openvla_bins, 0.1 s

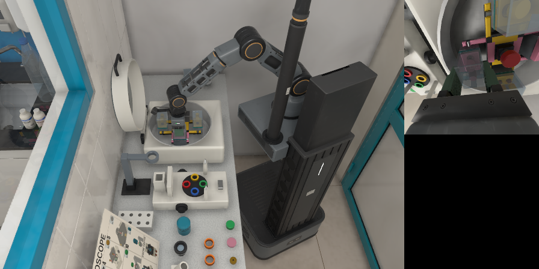R -98 -25 1456, 1 66 75, -3 -75 66, 44. Base. Camera 1228, 0 -67 -75

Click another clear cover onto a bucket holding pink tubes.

128 128 128 128 128 128 92 128 128 128
